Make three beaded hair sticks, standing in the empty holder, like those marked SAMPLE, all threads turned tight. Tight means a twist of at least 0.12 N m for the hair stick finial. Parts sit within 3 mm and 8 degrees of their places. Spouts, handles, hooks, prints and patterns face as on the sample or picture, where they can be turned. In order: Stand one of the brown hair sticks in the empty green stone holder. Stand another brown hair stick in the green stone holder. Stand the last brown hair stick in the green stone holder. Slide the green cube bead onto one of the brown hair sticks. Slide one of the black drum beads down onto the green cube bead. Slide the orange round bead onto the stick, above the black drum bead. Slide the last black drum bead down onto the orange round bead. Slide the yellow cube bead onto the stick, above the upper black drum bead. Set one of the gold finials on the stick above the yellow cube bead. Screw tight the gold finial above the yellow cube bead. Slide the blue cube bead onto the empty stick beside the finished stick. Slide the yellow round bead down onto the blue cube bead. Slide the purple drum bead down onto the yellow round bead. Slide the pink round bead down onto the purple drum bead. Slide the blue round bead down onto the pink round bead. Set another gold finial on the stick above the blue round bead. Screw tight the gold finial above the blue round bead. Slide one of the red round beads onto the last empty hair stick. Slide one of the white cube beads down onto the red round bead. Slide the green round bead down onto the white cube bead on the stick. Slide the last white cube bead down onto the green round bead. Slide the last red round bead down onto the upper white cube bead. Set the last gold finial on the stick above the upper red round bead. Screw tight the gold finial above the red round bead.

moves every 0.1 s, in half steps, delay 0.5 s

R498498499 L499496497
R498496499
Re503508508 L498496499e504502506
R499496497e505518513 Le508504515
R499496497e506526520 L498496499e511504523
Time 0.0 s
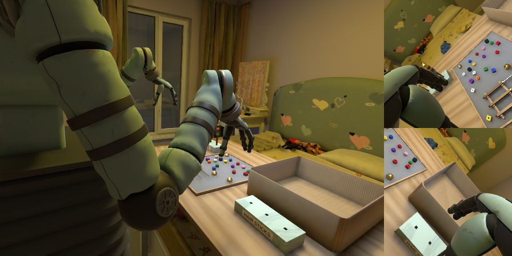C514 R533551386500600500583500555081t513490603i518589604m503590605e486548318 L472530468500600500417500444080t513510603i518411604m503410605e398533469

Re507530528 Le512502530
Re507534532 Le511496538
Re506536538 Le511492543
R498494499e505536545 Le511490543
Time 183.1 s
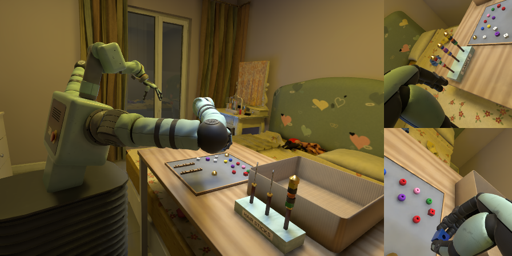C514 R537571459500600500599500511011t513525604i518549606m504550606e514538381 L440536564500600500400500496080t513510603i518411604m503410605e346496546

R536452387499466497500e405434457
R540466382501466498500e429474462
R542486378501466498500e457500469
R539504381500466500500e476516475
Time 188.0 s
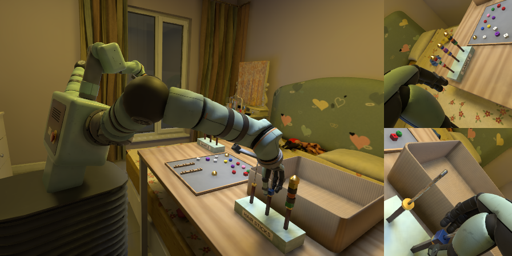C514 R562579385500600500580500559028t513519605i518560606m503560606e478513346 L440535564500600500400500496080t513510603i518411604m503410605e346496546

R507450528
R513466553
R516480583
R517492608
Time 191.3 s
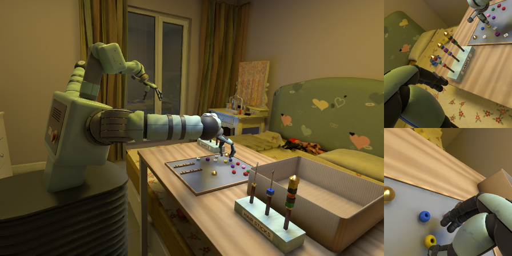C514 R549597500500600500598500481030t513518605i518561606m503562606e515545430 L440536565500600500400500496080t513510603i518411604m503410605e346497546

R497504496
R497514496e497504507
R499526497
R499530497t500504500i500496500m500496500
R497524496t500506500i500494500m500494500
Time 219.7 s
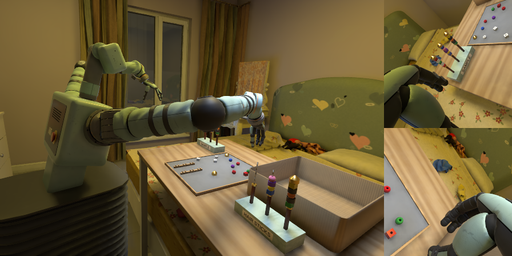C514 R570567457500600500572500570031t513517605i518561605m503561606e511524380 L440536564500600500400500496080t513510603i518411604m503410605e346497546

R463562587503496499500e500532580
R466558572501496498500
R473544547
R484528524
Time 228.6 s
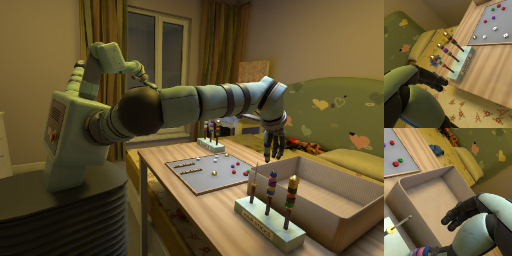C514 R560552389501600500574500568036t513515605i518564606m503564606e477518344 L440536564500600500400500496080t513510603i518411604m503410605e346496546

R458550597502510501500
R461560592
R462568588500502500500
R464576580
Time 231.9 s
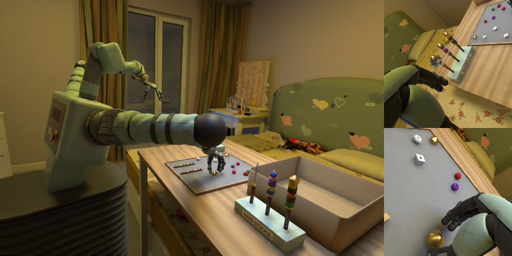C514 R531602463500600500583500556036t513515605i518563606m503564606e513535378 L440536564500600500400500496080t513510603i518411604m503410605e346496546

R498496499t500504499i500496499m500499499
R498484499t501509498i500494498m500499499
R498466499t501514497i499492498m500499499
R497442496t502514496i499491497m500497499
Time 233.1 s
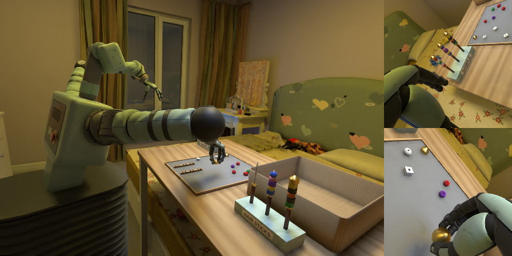C514 R531587461500600500583500556018t512523604i518554606m503554605e510528374 L440536564500600500400500496080t513510603i518411604m503410605e346496546

R536434404500492500500
R539446399500484500500e450494456
R542458394498478499500e459502465
R543470390498474499500e465508470
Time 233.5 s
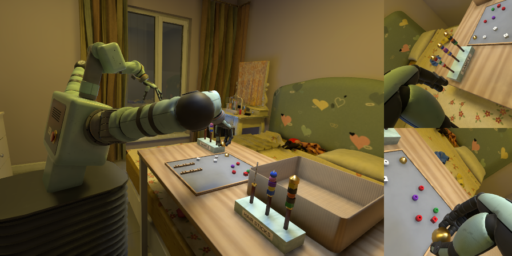C514 R536564450500600500583500556018t513523604i518554606m503554605e500519363 L440536564500600500400500496080t513510603i518411604m503410605e346496546

R544482388500472500500
R544496388498472499500
R543508390498474499500
R538518401498480499500
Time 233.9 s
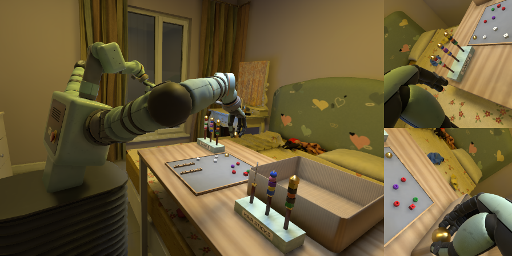C514 R544549429500600501579500561018t513523604i518554606m503554605e487516351 L440535564500600500400500496080t513510603i518411604m503410605e346496546

R531524415498486499500
R520522443498492499500t501512497
R510518469
R502508487
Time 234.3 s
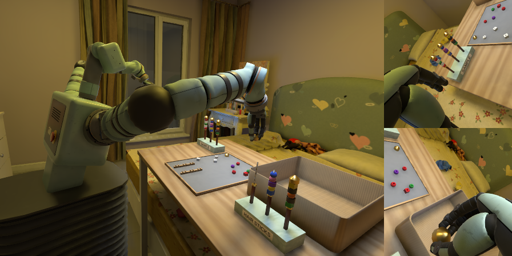C514 R554546404500600501565500576018t513523604i518554606m503554605e481517346 L440535564500600500400500496080t513510603i518411604m503410605e346496546

hold
hold
R498496499
hold
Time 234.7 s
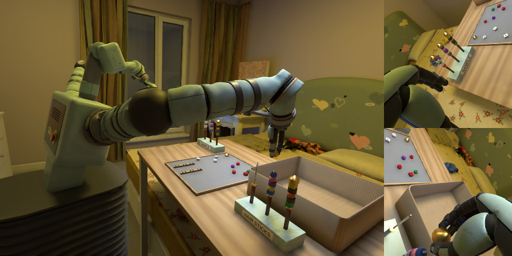C514 R561551385500600501556499583018t513523604i518554606m503554605e481519346 L440535564500600500400500496080t513510603i518411604m503410605e346496546

R497498501
R497506501
R498514499498500499500
R500522500
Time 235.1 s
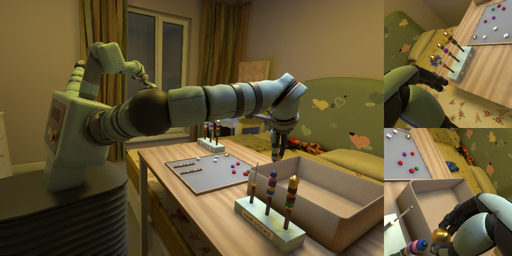C514 R562552384500600500556500583018t512523604i518554606m503554605e481519346 L440535564500600500400500496080t513510603i518411604m503410605e346496546

R497524501
R497520501
R497514501
R497510501
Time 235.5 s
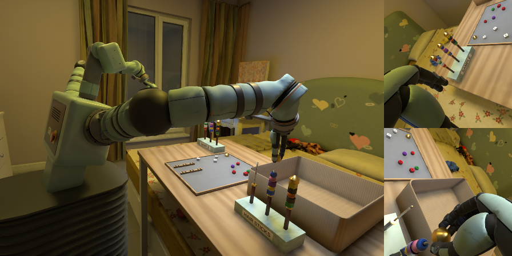C514 R562553384500600500556500583018t512523604i518554606m503554605e481519346 L440535564500600500400500496080t513510603i518411604m503410605e346496546

R497508501
hold
R496498498500508500500
R496500498500546500500e479498488
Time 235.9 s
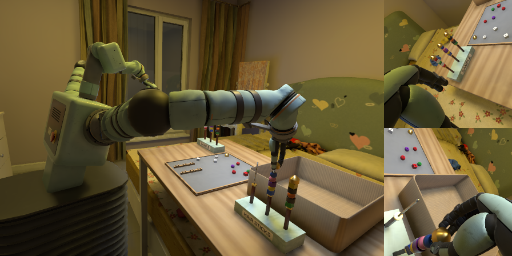C514 R562559384500600499556500583018t512523604i518554606m503554605e481519345 L440535564500600500400500496080t513510603i518411604m503410605e346496546

R498500499500588500500
R497498501500606500500
R497498501499610497500
R497500501499610497500
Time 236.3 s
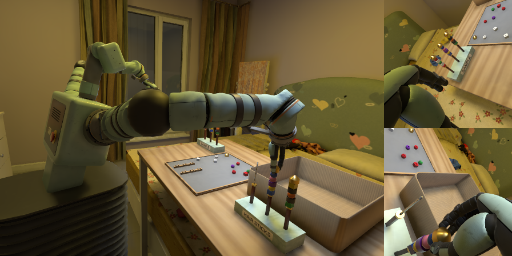C514 R562561384500600500556500583018t512523604i518554606m503554605e481519345 L440535564500600500400500496080t513510603i518411604m503410605e346496546

R499498502501610498500
R500498500501610498500e551498533
R501498498499610497500
R499498497498612499500
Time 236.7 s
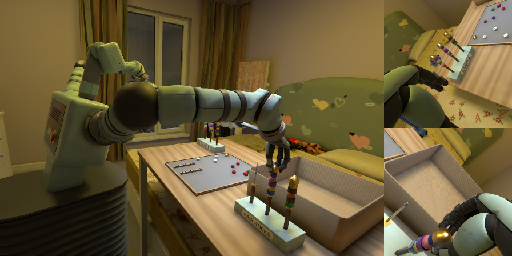C514 R562561384499600500591501541018t512523604i518554605m503554605e475515344 L440535564500600500400500496080t513510603i518411604m503410605e346496546

R499498497498604499500t502509498i500494499
R499498497496562498500t501503500i500498500m500499500
R498498499498522499500t500499500i500501500m500501500
Rt500499500
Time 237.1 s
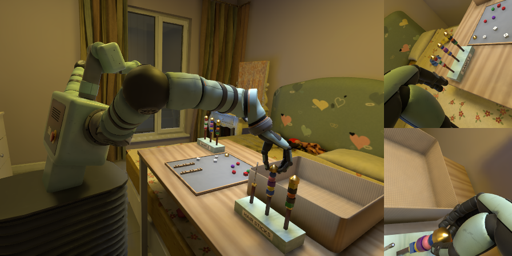C514 R562561384499600501592501460018t511523604i518554605m503554605e480509349 L440536564500600500400500496080t513510603i518411604m503410605e346496546

Rt500499500i500502500m500502500
R498498499498500499500t500498500i500503500m500503500
Rt501495500i500506500m500506500
hold
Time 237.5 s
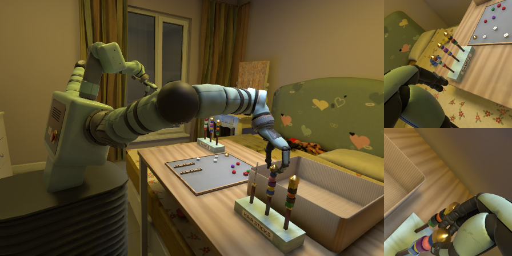C514 R562561384500600500546500411019t511522605i518554606m503554606e493515357 L441536564500600500400500496080t513510603i518411604m503410605e346496546

Rt501498500
hold
hold
hold
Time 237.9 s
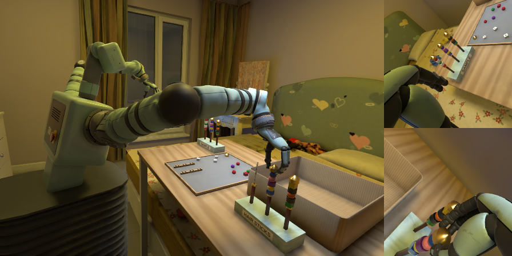C514 R562561384500600500544500410023t511520605i518556606m503556606e494516357 L440535564500600500400500496080t513510603i518411604m503410605e346496546

hold
hold
R496496500
hold
hold
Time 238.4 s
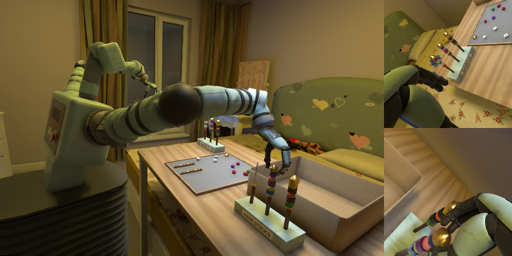C514 R562561384500600499544499410032t512517605i518561606m503561606e494516357 L440535564500600500400500496080t513510603i518411604m503410605e346496546

hold
R498498499502456501500
R498498499502412501500e439462465
R495494497502396501500
R495494497502394501500
R496496498503394499500
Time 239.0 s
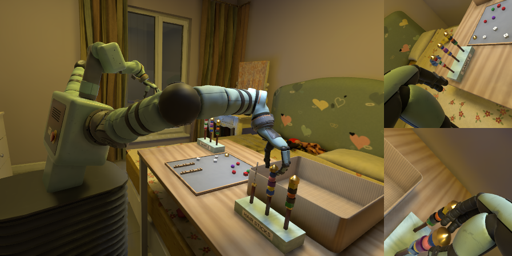C514 R562561384500600499544499410032t512517605i518561606m503561606e493516357 L440535564500600500400500496080t513510603i518411604m503410605e346496546

R498496499503396499500e464516469
R500496500503396499500
R500496500503394499500
R498494499501396498500
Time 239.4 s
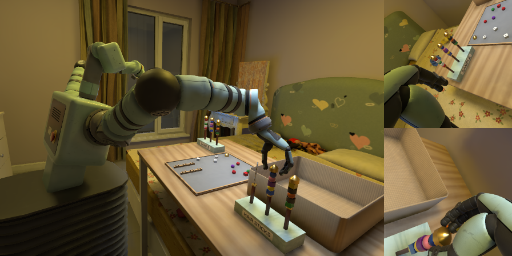C514 R562561384499600500588501453032t512517605i518561606m503561606e483510351 L440535564500600500400500496080t513510603i518411604m503410605e346496546

R497494501501402498500t501505500i500496500m500496500
R497494501501438498500t501507500i500493500m500494500
R497496501501478498500m500494500
R496496500t500506500i500494500m500494500
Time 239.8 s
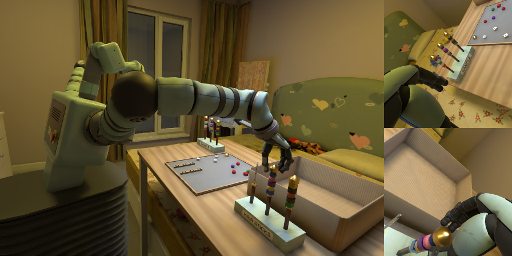C514 R562561384499600500595501530032t512517605i518561606m503561606e474512345 L440536564500600500400500496080t513510603i518411604m503410605e346496546

Rt500503499i499497499m500499499
Rt500507498i499494498m500499499
R498496499500508500500t501510497i499493498
R498498499499546502500m501498499
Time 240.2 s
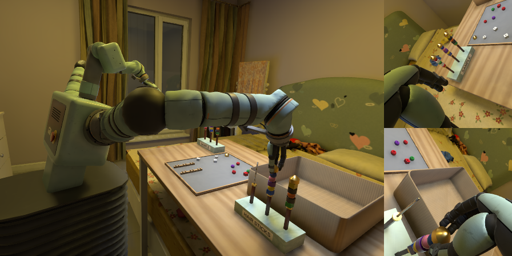C514 R562561384500600500564500577023t513522605i518557606m503557606e479518344 L441536564500600500400500496080t513510603i518411604m503410605e346496546

R498498499499584502500t501511497i500492498m501497499e473474496
R496496498498600499500m500496499
R498496499499604497500i500491497
R500496500501604498500t502511497e515470525
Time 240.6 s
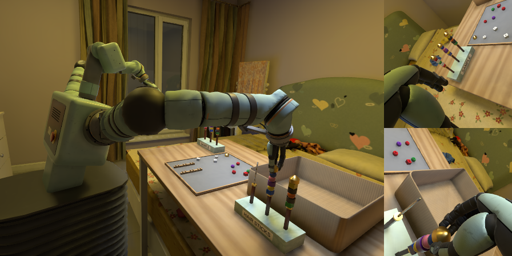C514 R562561384500600500564500577019t513523605i518555606m503555605e479518344 L440535564500600500400500496080t513510603i518411604m503410605e346496546

R500496500500604500500
R498496499500606500500
R498496499499606497500
R497496496498606499500
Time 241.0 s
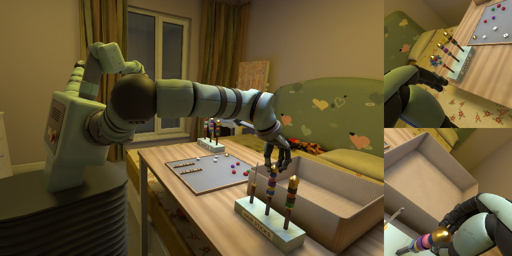C514 R562561384499600500597501525018t512524604i518555606m503554605e474513344 L440535564500600500400500496080t513510603i518411604m503410605e346496546

R497496496500598500500t502509498i499494499m500498500
R498496499500560500500t501503500i500498500m500499500
R498496499498520499500t500499500i500501500m500501500
Rt500499500
